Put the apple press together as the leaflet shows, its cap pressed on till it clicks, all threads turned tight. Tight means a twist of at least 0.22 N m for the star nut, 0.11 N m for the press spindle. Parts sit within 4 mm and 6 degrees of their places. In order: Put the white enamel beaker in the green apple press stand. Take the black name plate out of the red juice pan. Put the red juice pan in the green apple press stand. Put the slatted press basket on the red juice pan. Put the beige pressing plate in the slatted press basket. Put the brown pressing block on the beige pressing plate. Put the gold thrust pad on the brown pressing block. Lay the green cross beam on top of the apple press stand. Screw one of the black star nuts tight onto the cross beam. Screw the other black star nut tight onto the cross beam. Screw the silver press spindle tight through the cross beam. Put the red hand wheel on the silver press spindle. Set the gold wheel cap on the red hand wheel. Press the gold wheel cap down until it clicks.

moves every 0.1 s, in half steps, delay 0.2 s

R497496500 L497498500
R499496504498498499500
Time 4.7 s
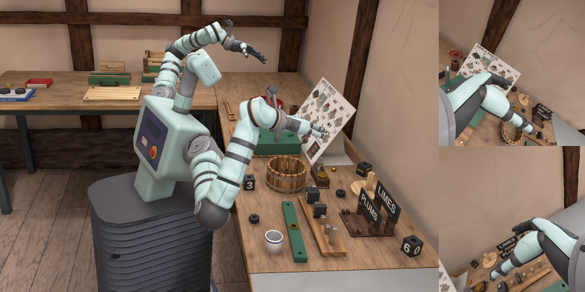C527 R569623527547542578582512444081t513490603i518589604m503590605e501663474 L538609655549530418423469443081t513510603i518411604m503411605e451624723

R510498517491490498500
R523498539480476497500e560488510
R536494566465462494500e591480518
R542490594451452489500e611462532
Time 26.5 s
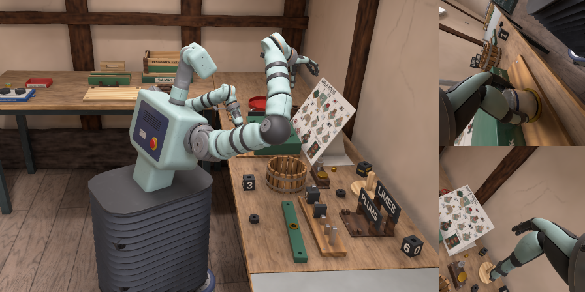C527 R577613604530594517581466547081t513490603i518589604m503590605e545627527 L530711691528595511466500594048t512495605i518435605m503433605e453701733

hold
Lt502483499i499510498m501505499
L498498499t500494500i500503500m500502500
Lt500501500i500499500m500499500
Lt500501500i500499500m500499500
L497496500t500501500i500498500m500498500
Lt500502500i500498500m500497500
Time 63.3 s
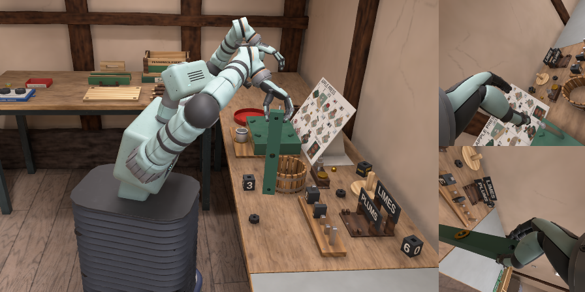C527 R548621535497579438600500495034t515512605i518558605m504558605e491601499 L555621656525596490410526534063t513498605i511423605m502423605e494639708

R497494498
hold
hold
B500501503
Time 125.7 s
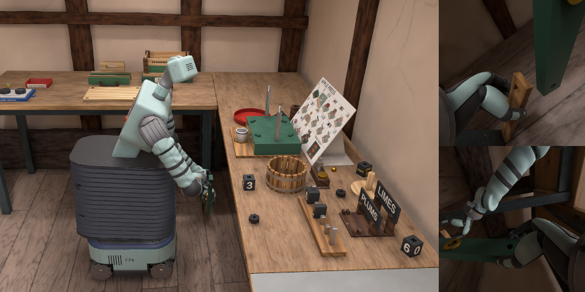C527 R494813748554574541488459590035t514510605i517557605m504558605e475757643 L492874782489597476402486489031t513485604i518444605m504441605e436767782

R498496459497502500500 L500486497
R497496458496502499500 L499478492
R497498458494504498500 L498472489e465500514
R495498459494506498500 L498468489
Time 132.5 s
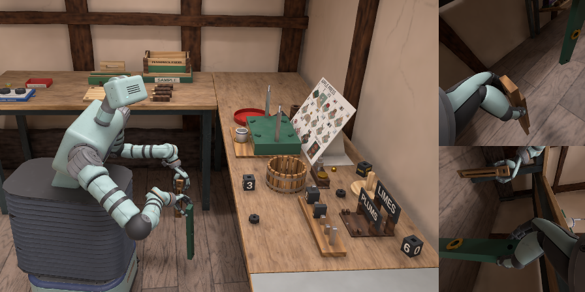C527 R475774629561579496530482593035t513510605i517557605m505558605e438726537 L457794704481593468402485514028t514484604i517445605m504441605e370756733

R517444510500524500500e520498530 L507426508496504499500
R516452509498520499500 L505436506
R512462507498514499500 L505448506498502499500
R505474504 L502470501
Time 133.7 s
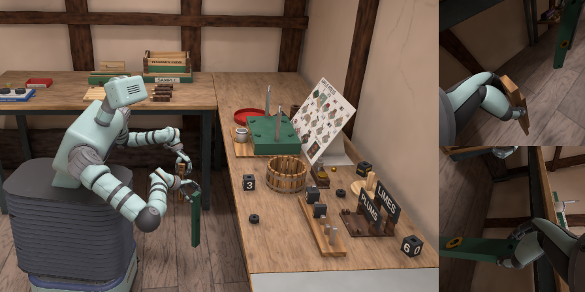C527 R481761631559579483549482585035t513510605i517557605m505558605e442726545 L459775706481592465402486517028t514484604i517445605m504441605e375749744

R496456499e465480504 L496460499501500498500e504434525
R496448499501500498500e463468503 L498452499e508428523
R496444499t502537489m499488495e466462505 L498446499e511424523
R497444500e469460505 L498446499e508428519
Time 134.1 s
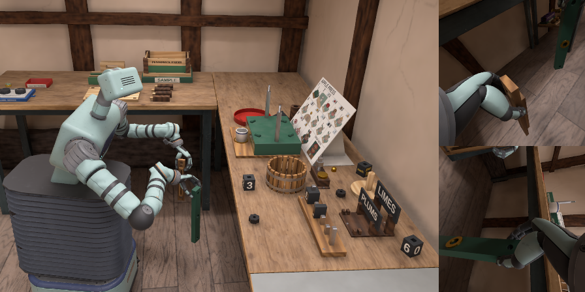C527 R481753631559579482549482585035t513510605i517557605m505558605e437724545 L459768706482592465402487517028t514484604i517445605m504441605e375738749

R498448499e472458507 L500450500e508434513
R497452498498500499500e474456505 L500452500498500499500e506440509
R496454499e476454505 L498454499e504444505
R497454500e478454506 L497456498e505446504
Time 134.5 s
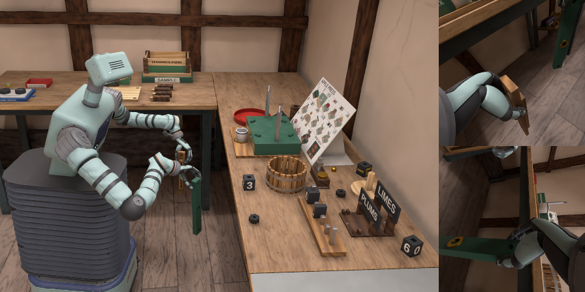C527 R481741631560578482549482585035t513510605i516557605m504558605e429713547 L460756706482592465402488517028t514484604i517445605m504441605e376719754

R496456499e478454506 L498458499t499480495i499508498e504448501
R497456498m500489496e478454503 L497456500e504448501
R497456498e479454504 L497456498e504448501
R496454499e481454506 L497458498e506448502
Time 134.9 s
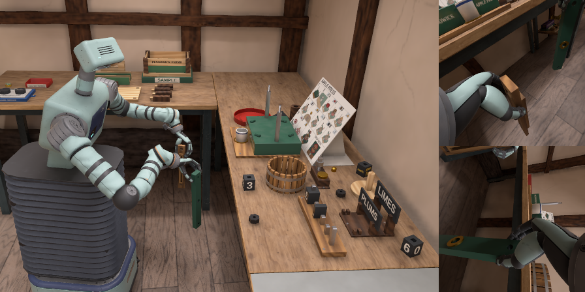C527 R481732631560578482549482585035t514510605i516556605m504558605e424703548 L459747706482592464402488517028t513484604i517445605m504441605e376707755

R498454499e482456507 L498458499e506450499
R498456499e482456507 L497456500e506450499
R496456499e482456507 L498458499e506452499
R496456499e482458507 L498458499e506452499
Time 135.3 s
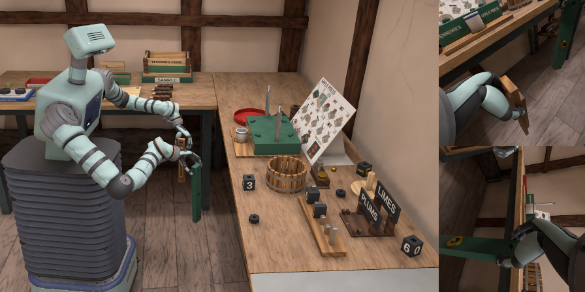C527 R481723631560578482549482585035t514510605i516557605m503558605e419693549 L459738706482592464402488517028t513484604i517445605m504441605e376695755

R496456499e484458508 L497458500e506452499
R496458499t500537489e484458508 L497458498502500501500e506452499
R497456498502500501500e484458508 L497458498e506450499
R497456498e484458508 L498456499e506450499
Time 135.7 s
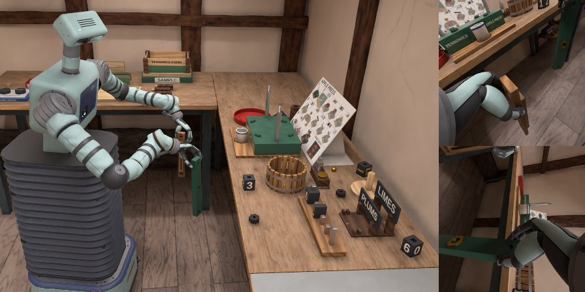C527 R481715631560578482549482585035t514510605i516557605m503558605e415684551 L459730706482592465402487517028t513484604i517445605m504441605e377684755

R496456499e484460511 L497458500e504450501
R496456499e484462511 L497458500e504450501
R497458498e483464510 L498460499e507450500
R497464498500500500500e483466512 L497466498e507452498
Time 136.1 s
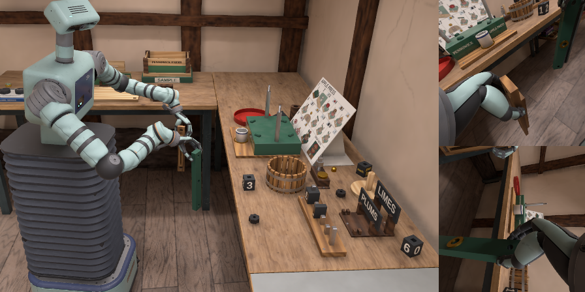C527 R481707631559579483549482585035t513510605i516557605m503558605e412677552 L459722706482592465402487517028t513484604i517445605m504441605e377675756

R496474499e483474512 L497474498e505460496
R496482499e486490512 L497484498e507472500
Re492504507 L497492500502500501500e508486503
R498494499500500500500t500536489 L498494499e506496502
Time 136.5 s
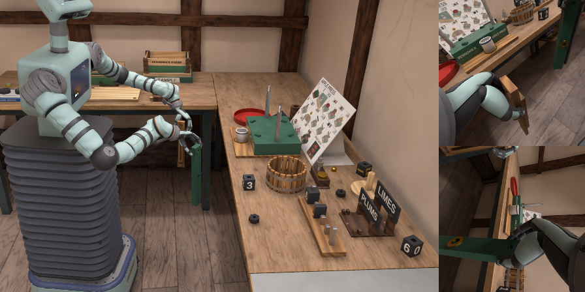C527 R481702631559579483549482585035t513510605i516557605m503558605e408670555 L459717706482592465402487517028t513484604i517445605m504441605e377665756

L500492497500500500500
L498492499
hold
Lt502480495m500511496
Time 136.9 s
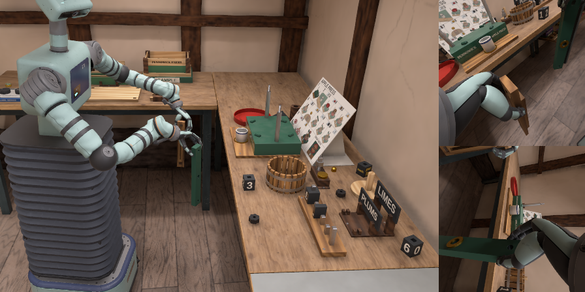C527 R481702631559579483549482585035t513510605i516557605m503558605e407671556 L459717706481592465402486517028t513484604i517445605m504441605e378663756

R496490499e528464486
Re548434479
Re550424483
Re549422491
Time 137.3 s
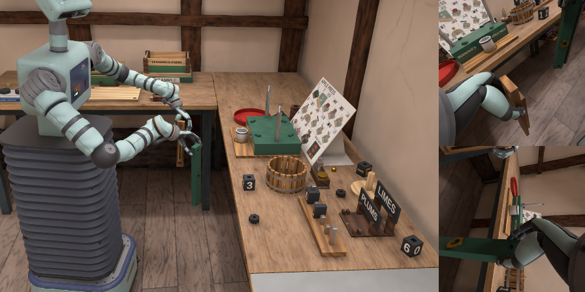C527 R481702632559579483549482585035t512510605i516557605m503558605e412664553 L459717706481592465402486517028t514484604i517445605m504441605e378663756

Re546420499
Re541424505
hold
Re509480504
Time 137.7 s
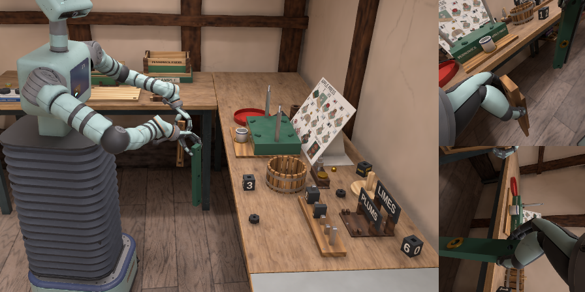C527 R481702631559579483549482585035t512510605i516557605m503558605e421648552 L459717706481592465402486517028t514484604i517445605m504441605e378663756

hold
hold
Lt500480495m501511496
R497486500 L497490498
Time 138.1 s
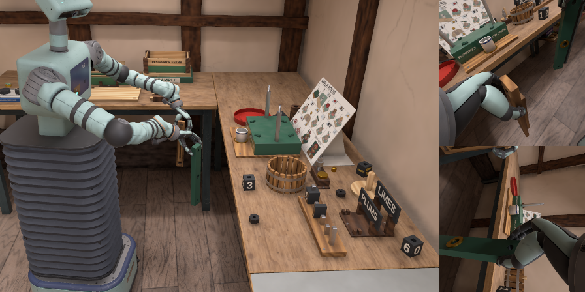C527 R481702631559579483549482585035t512510605i516557605m503558605e422645553 L459717706481592465402486517028t514484604i517445605m504441605e378663756

R498468503500500500500 L496478499
R497448508 L493466502498502499500
R496430509499504502500 L488454506497504498500
R496418512 L485446506498506499500
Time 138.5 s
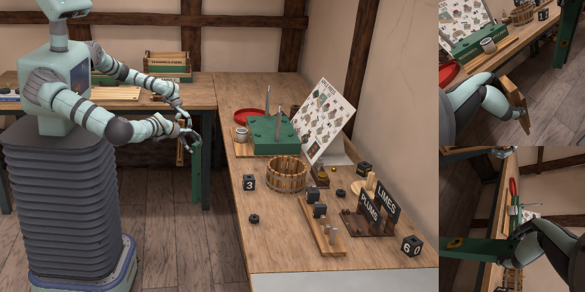C527 R481697632559579483549482585035t512510605i516557605m503558605e423643552 L459713706481592465403487518028t514484604i517445605m504441605e378661757

R493416512500504500500e517450508 L485446506497506500500
R494414511500506500500e517448510 L487446508496506499500
R496414512498506499500e514450511 L488444506
R496414512498504499500e512450514 L488444506498504499500
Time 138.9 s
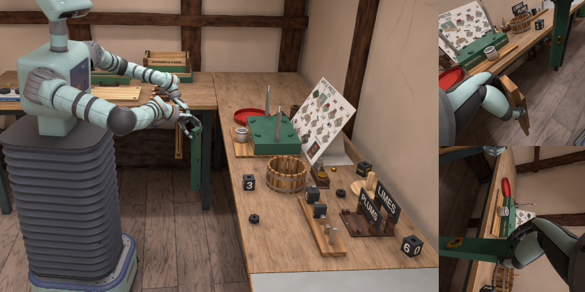C527 R480680635557580480553483583035t512510605i516557605m503558605e426632554 L456702708480591463403488522028t514484604i517445605m504441605e376654762

R497412510500506500500e511450516 L488444506497506498500
R498416506500510500500e510450517 L485446506496506499500
R502420504500516500500e509454522 L485446506497504500500
R504426501500522500500e509458529 L488446506498504499500
